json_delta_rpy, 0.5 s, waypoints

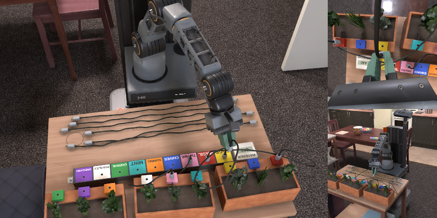R 622 193 951, 51 16 -84, 30 -95 0, 12. Base. Camera 1196 -68 1886, -61 7 -79, 11 99 0

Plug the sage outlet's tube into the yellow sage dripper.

{"arm": {"position": {"x": 14.9, "y": 6.2, "z": -26.4}, "rotation": {"roll": 0.0, "pitch": -0.4, "yaw": 0.0}, "grip": 0.00}}
